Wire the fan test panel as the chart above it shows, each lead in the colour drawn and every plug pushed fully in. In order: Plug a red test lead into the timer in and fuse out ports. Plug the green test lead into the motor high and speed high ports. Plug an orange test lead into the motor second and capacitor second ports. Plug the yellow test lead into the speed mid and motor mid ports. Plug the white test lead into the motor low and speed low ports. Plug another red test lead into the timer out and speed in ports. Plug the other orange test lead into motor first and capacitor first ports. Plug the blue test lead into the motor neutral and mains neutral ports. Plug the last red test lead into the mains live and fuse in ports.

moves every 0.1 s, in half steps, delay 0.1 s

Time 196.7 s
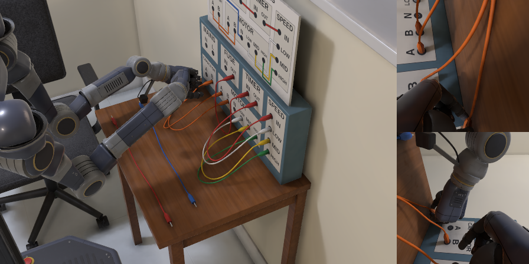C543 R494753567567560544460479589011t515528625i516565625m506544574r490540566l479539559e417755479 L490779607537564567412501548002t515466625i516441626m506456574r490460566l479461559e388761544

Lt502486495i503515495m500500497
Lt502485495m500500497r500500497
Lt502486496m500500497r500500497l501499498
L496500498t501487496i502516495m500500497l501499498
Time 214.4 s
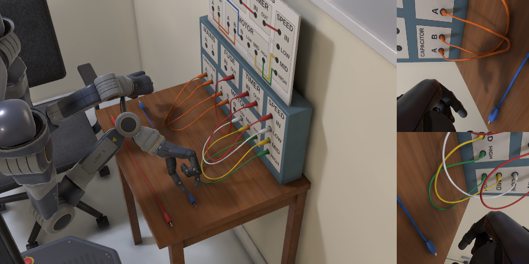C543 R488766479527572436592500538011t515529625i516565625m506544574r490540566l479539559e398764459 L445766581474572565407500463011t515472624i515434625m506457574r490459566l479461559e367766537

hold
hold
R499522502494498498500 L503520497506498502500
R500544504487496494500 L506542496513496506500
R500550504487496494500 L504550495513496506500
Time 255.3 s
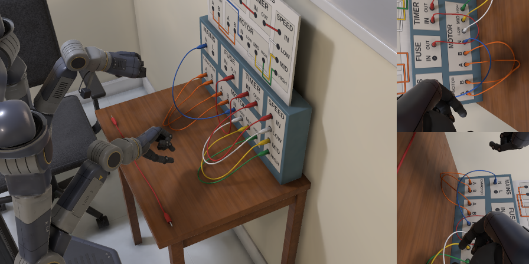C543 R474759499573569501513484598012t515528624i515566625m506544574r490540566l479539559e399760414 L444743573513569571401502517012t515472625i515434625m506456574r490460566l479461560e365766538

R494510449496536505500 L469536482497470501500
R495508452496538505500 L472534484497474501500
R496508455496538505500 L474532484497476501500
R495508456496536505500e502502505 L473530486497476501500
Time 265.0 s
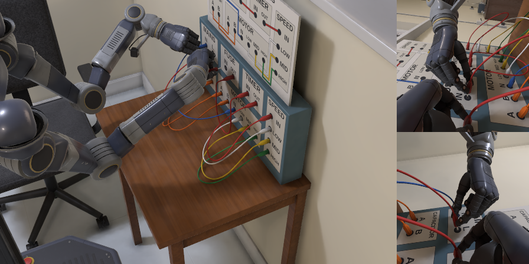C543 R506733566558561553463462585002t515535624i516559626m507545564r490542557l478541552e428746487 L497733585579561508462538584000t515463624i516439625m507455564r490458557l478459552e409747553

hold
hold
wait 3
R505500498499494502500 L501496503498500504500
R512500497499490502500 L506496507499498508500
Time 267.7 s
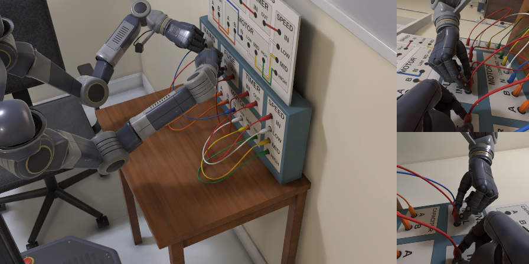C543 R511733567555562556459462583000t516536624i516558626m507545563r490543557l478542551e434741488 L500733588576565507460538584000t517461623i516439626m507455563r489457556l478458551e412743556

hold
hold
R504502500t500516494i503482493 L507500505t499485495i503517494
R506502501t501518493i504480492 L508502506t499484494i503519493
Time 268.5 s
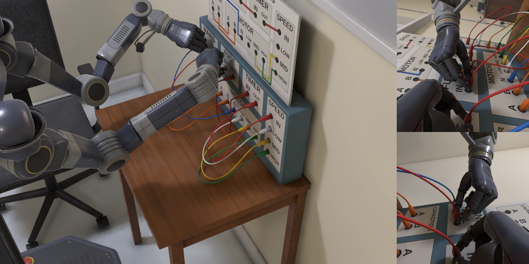C543 R512733567555562556459462583000t517537623i520558626m507545563r490543556l478542551e435741488 L501733589576565507460538584000t516461623i515439625m507455563r490457556l478458551e413742557

R511502505
R514504504 L515502506
R514504502 L514504508
R514504502 L514504508
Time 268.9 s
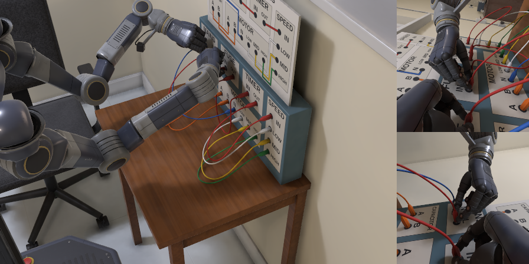C543 R512733567555562556459462583000t517537623i520558626m507545563r490543556l478542551e436740489 L502733589576565507460538584000t518461623i516440625m507455563r490457556l478458551e413741557

R516504503 L512506503
R515504505 L509510500t503494498i502511496
L509510500
Lt502497499i501507497m500500501r500500501l501501501
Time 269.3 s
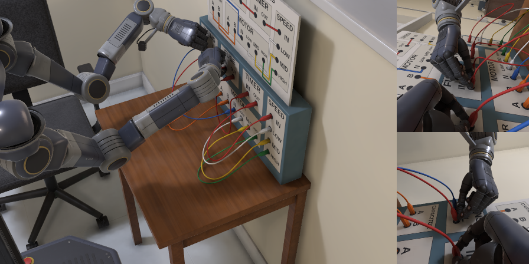C543 R513733568555562556459462583000t517537623i520559626m507545563r490543556l478542551e436740489 L503732590576564508460538583000t514455621i516445624m507455563r490457556l478458551e414740558

Rt501517494i499479491 Lt501501501i500501500m500500502r500501502l501501502
Lt501502501i500502500m500501504r500501503l501501503
Lm500501504r500501503l501501503
Lt502501501r500501503
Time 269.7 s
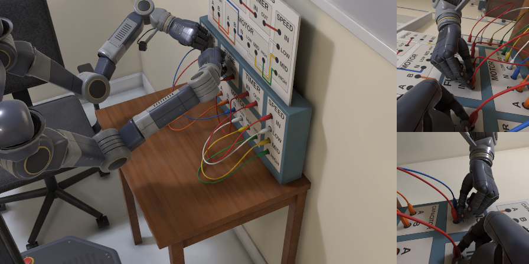C543 R513733568554562556459462583000t516537624i516558626m507545563r490543556l478542551e436740489 L503732590577564508460538583000t514456622i516444624m507456565r490458558l478459553e414740558

Lm500500502
Rt501510497i502489496 L503510499t502501501l500500501
R507504499t500501500i500499500 L501510498t502506502i500499500m500500502r500500502l500500502
R500504496t500499500i500501500 L494512493500500500500t501511502i499494500m499500505r500500503
R487504494501504498500t499497500i499502500 L486512487502500496500t501513502i499493501m499500505r500499503l500500502e491516481
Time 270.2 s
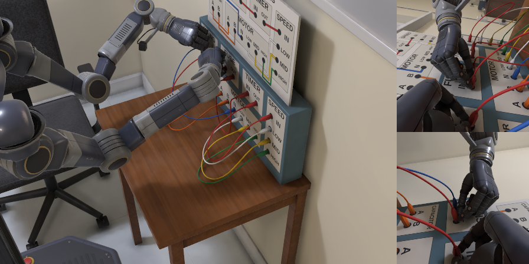C543 R513733568555562556459462583001t517536624i516560626m507545563r490543556l478542551e436740489 L503732590577564508460538583000t514459623i516443625m507456569r490459562l478460556e413741557

R474504491502506496500t500496500i500502499 L477508483504500495500t501510501i499494501r500500502l500500502
R464500487502508494500t500496500i500502499 L469500482505500493500t500505500r500500502
R468496488502506494500t500498500 L472498484503502493500t500501500i500499500
Ri499502500m500500502r500499501l500499501 L486498492r500501501l501501501
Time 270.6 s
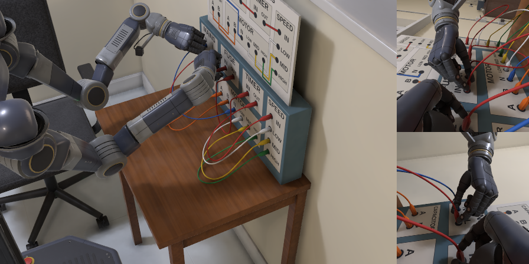C543 R509734566559560554462462584007t516532624i516563625m507545563r490543556l478542551e429746486 L499734587579560509461537584010t515471624i515436626m506456574r490459565l478460558e410746553

R496500498t499499500r500499502l500500503 L497500497r500501501
Rt499498500m500499507r500498506l501498505
Ri500499500m500499504r500499504l500499503
Ri500499500m500498505r500497504l501498505
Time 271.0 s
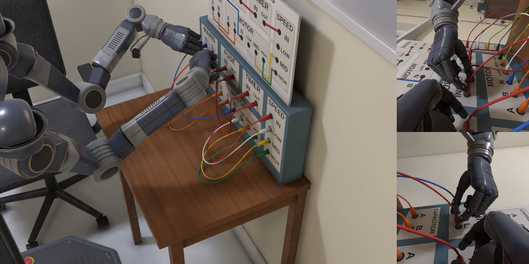C543 R508734566560560554462462584009t516531624i515565626m507544568r490541560l478540555e429746486 L498734587580560509462538585009t515470624i515436626m506456574r490460566l479461559e409746553

Rm500499504r500498503
R497498497r500499503 L497496497
Rl500500502
Rm500501502r500501501l500500501
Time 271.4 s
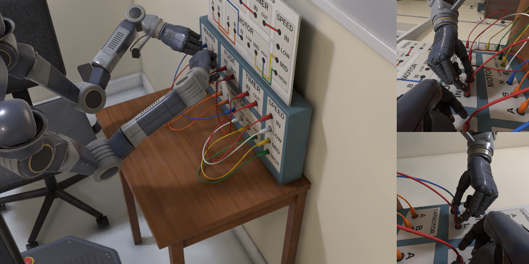C543 R507734565560559554462462584008t516530624i515564626m507542572r490539564l479539559e429746486 L498734587580560509462538585009t515470624i515436626m506456574r490460566l479461559e409746553

Rr500501501
Rr500501501
Rm499501501r500500501 Lt500497500i500504500
Lt500495500i500505500
Lt500495500i500505500
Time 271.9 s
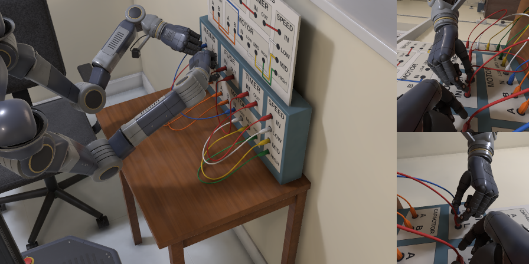C543 R507734565560559554462462584009t516530624i515564626m506544574r491540566l479539560e429746486 L498734587580560509462538585005t515468624i515439626m506456574r490460566l479461559e409746553

Lt500495500i501506500
Lt500496500i501506500
Lt500496500i501506500
L500498500t501494498i501507497
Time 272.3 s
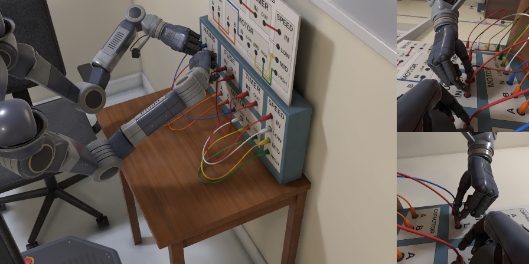C543 R507734565560559554462462584009t516530624i515564626m506544574r491540566l479539560e429746486 L498734587580560509462538585000t515464625i516444627m506456574r490460566l479461559e409746553

L502500501t501487495i502513494m500500497r500500497l500500498
R498498499 L506500502t502480491i503519490
L506498502m500500497r500500497l501500497
L506498501t501481493i500520491m500500497r500500497
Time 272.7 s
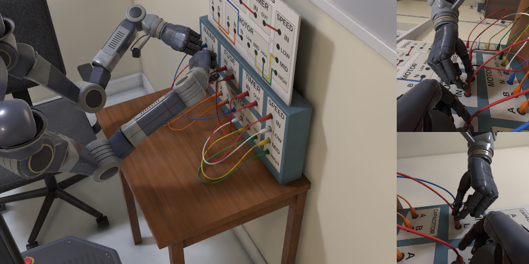C543 R507734565560559554462462584009t516530624i515564626m506544574r491540566l479539560e429746486 L498734587580560509462538585000t516462623i524446625m506456571r490460563l479461557e410746553

L508498501t501484494i493514493m501500497l501499498
L510496502t501492498i493507497m501500497r500500497l500500498
L513492506m500500497l500500498
L515488511t503491497i500510496m500500497r500499498l500499498
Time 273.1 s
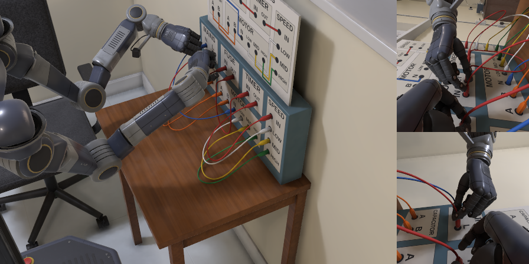C543 R507734565560559554462462584009t516530624i515564626m506544574r491540566l479539560e429746486 L498735587579561508463537585000t515459623i518450623m507456568r490460560l479460555e410746554

L514486513t501489496i501508497m500499498r500499498
L512486512500496496500t500487495i501509496m500499498l500499499
L512486512t500485494i502510496r500499498l500499499
L512486514t500484494i502511495l500499499
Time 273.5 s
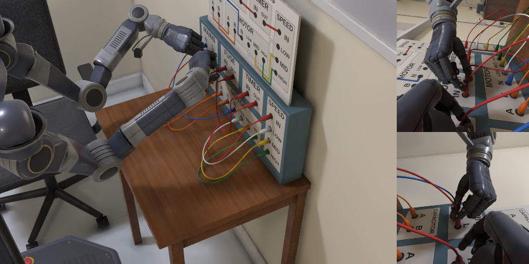C543 R507734565560559554462462584009t516530624i515564626m506544574r491540566l479539560e429746486 L499735587579561508463538585000t517461624i517452623m506455564r490459558l478459553e410745554

L511486516t500482493i502512494m500500499l500499499
L506486516t498502501i498496502m500501507r500501506l501502505
L507484514i498498502m500501510r500501509l501503508
hold
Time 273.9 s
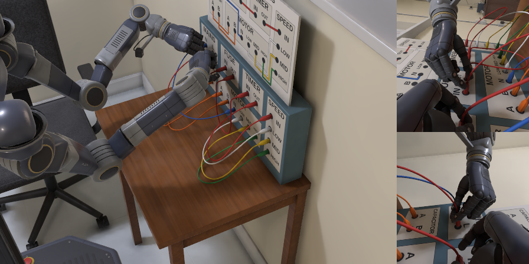C543 R507734565560559554462462584009t516530624i515564626m506544574r491540566l479539560e429746486 L500735588579560508462538585000t517463624i518447626m506456570r490460563l479461557e411744555

L505484509t499495499i499505498r500500503l500500503
Lt499485495i502517493m500500498r500500498l500499498
Lt500478491i504523489m500500497
Lt500478491i504524489m500500497r500500497l501500497
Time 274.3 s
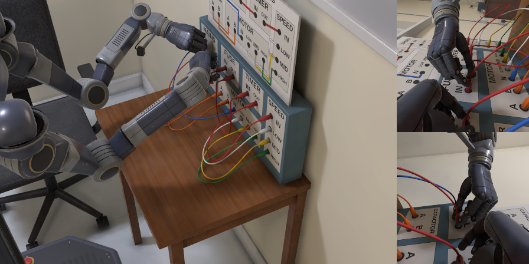C543 R508734565560559554462462584009t516530624i515564626m506544574r491540566l479539560e429746486 L502734589579560508462538585000t517464625i516444626m506456572r490460564l479460558e411744555

Lt500479492i504523490m500500497r500500497l501500498
Lm500500497l501500498
Lm500500497r500500497l500500498
hold
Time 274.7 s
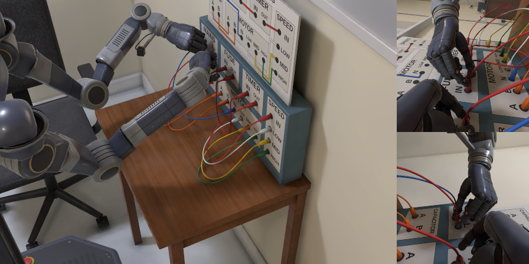C543 R507734565560559554462462584009t516530624i515564626m506544574r491540566l479539560e429746486 L502734588580560508462538585000t517464625i517444626m506456567r490460560l479460554e411744555

Lt499479492m500500497r500500497l500500498
L494492504t499487496i502515495m500500499r500500499
L490492502t500498499i500503499m500500501r500500501l500500501
L489492500t501501500i500499500
L486494496t501503500i500499499
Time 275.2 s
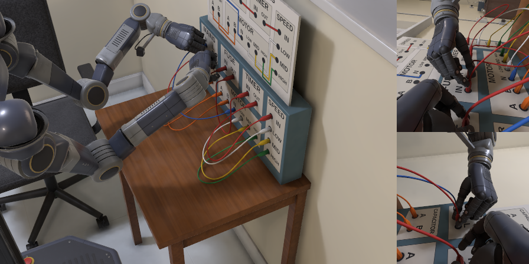C543 R508734565560560554462462584009t516530624i515564626m506544574r491540566l479539560e429746486 L501734589580560509462538584001t516464625i517441627m506456567r491460560l479460554e411744555

L484496491t500504500i500498499
L485500489t499506500i499495499m500500501r500500501
L489502491t499505499i499494499m500500502r500500502l500500502
L494502493t499502500i499497500m500499503l500500503
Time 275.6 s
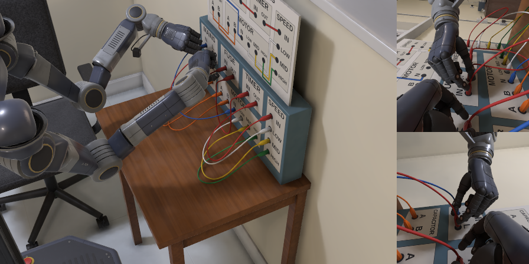C543 R507734566560559554462462584009t516530624i515564626m506544574r491540566l479539560e429746486 L498734587580559509462538584010t516471625i516436626m507456569r491460561l479461555e409746553

Lt499500500m500500502r500500502
R499498497 Lt499499500i499501500m500500502r500500502l500500502
Lm500500502l500500502
Lm500500502r499500502
Lm500500502r499500502
hold
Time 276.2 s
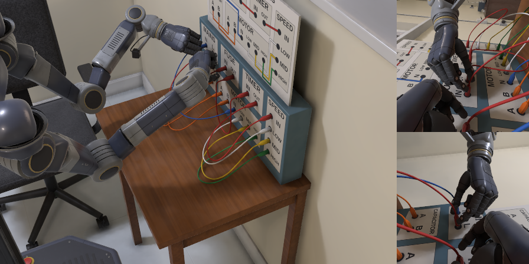C543 R507734565560559554462462584009t516530624i515564626m506544574r491540566l479539560e429746486 L498734587580559509462538584009t515470624i515436626m507456573r490460565l478461559e409746553

Lm500500502r500500501
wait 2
Lt500495500i501506500
hold
Lt500495500i501506500
Lt500495500i501506500
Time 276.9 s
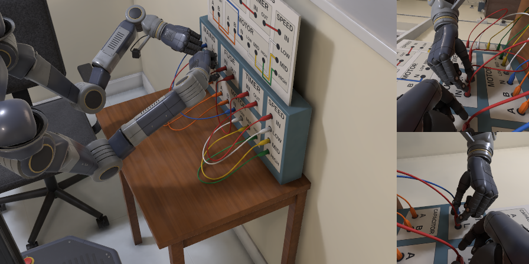C543 R507734565560559554462462584009t516530624i515564626m506544574r491540566l479539560e429746486 L498734587580559509462538584004t515467624i516440626m507456574r490460566l478461559e409746553

Lt500495500i501506500
Lt499498499i500504499
Lt500492497i501509496m500500498r500500499l501500499
Lt501485494i502515493m500500497r500500497l501500497
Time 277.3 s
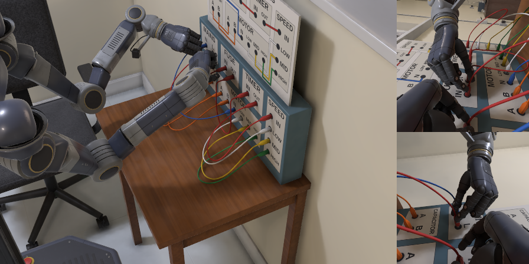C543 R507734565560559554462462584009t516530624i515564626m506544574r491540566l479539560e429746486 L498734587580559509462538584000t515465625i516444626m507456574r490460566l478461559e409746553

Lt502481493i503517492m500500497
Lm500500497r500500497
Lt502481493i503518493m500500497r500500497l501500498
Lm500500497l501500498
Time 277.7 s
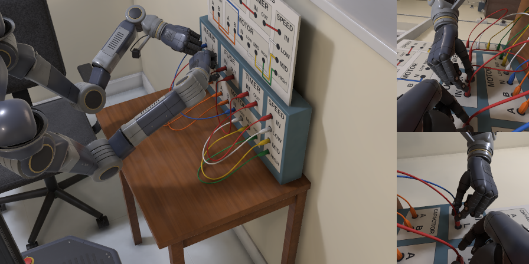C543 R507734565560559554462462584009t516530624i515564626m506544574r491540566l479539560e429746486 L498734587580559509462538584000t515464624i516445625m507456570r490460562l479460556e409746553

L501498498i503518492m500500497r500500497l500500498
L504498500t503480493i504519492m500500497l500500498
L506498502m500500497r500499497l500500498
L507498503t502480492m500500497l500499498
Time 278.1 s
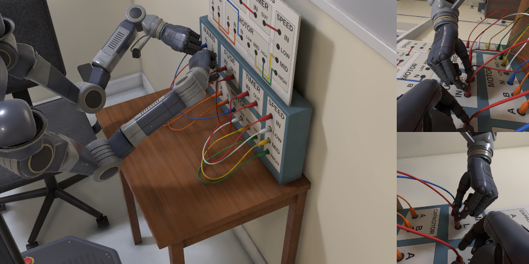C543 R507734565560559554462462584009t516530624i515564626m506544574r491540566l479539560e429746486 L498734587580560509462538584000t516464624i516446625m507456567r490460559l479460554e409746553

L509498504
L508498506m500499497r500499499l500499499
L509496508
L509496508
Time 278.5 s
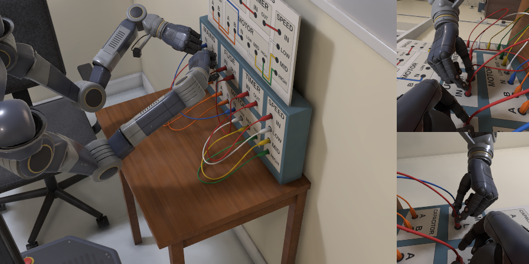C543 R507734565560559554462462584009t516530624i515564626m506544574r491540566l479539560e429746486 L499733587580560508462538584000t517464624i516445625m507455563r490459557l478459552e410745554

L511498509t500481493r499499499l500499499
L512498507
L515498506
L515500506
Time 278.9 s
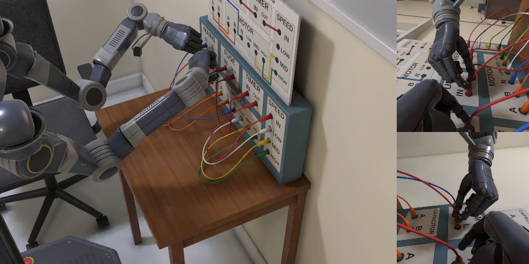C543 R507734565560559554462462584009t516530624i515564626m506544574r491540566l479539560e429746486 L499733587580560508462538584000t517464624i517445626m507455562r490458556l478458551e411745555

L512502507
L509498510
L508498512
L509496510
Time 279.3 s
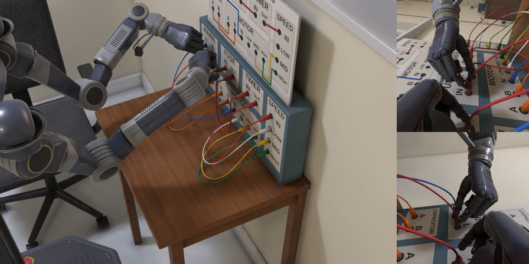C543 R507734565560559554462462584009t516530624i515564626m506544574r491540566l479539560e429746486 L500733588580560508463538585000t517464624i517445626m507455562r490458556l478458551e411744555

L510496511
hold
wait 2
R504500502t499493501i500506500 L502500505t500488496i502512495r500499500
R506498502 L494500499t500498499i500502499r500499500
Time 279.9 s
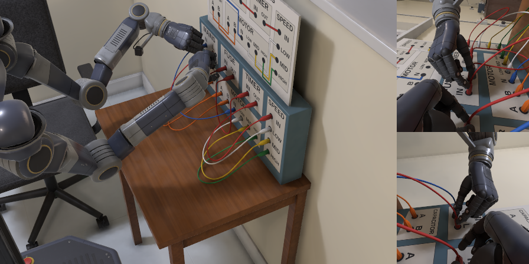C543 R507734565560559554462462584011t515529624i515565626m506544574r491540566l479539560e429746486 L500733588580560508463538585000t518464624i517445626m507455562r490458556l478458551e411745555

R497488492 L484490497t500501500i500499500r500501500
R485474480t500498500e492500503 L469478495t500503500i499498500r500501500
R471464466e488504502 L453464493503500499500t500505500i499497500
R466462453497502497500 L448462489504498500500t500509500i499490500m500501503r500501502l500501502
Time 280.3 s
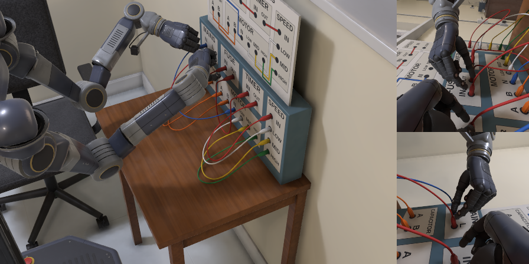C543 R505729562560559554462462584018t515524625i515570626m506544574r491540566l479539560e428746486 L494729587580559510462538585003t517466624i516442626m507455562r490458556l478458551e409746554

R467478429492506492500 L446478479510496502500t499511500i499487500m500501504r500501504l500501503
R470494413489506491500 L446494468516494503500t498508501m500501508l501502506e474526474
R472502403486508487500 L446502464519492502500m499500505r500500506l501501504
R474504399484508487500 L444504463519492502500t499501500m499500506l500500503
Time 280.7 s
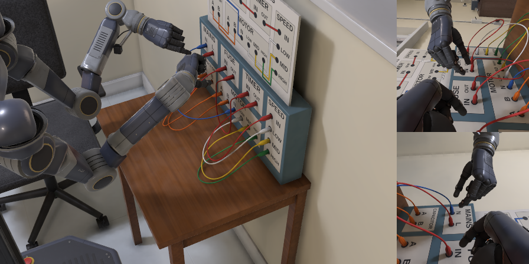C543 R499726544567558546463471589019t515524625i515570626m506544574r491540566l479539560e424753479 L482727582579558520457528586019t516477625i515430626m507456570r490460561l478460556e403752549

R474506399484508487500 L444504463519492502500m500500502r500500504l500500502
R473508401484510487500 L444504463519492502500m500500502
R471508400484510487500e475524461 L444506463521492502500m500500502r500500502
R472508399486508487500 L443506465521492502500t499500500l501500501
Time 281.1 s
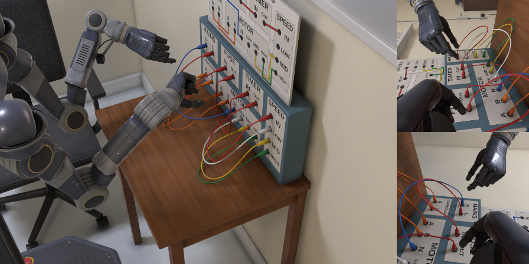C543 R494728525575556536467484593019t515524625i515570626m506544574r491540566l479539560e420758472 L471728575577556532452516586019t516476624i515429626m506456572r490460565l478460558e395757545

R474508404486508487500 L445506465519492502500
R476506409486508487500 L451506468519492502500m500500501
R480504426487506490500 L461504474514494502500l500501501
R485504448490506493500 L471502481510496502500
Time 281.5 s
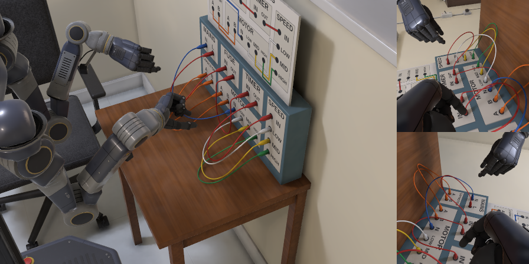C543 R488729502582550526471498596019t515524625i515570626m506544574r491540566l479539560e414763460 L459729568573551545446502584019t515476624i515429626m506456574r490460566l479460559e380763540

R494504473 L484502491
hold
hold
hold
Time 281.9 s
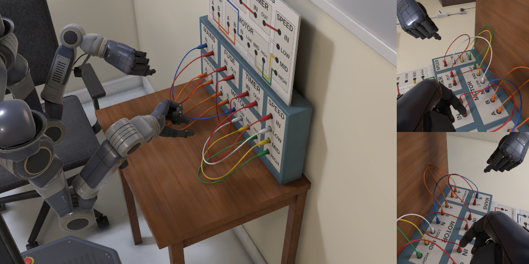C543 R488729499583550523473500596019t515524625i515570626m506544574r491540566l479539560e413763459 L457729567573550547446500584019t515476624i515429626m506456574r490460566l478461560e378764539

hold
hold
hold
hold
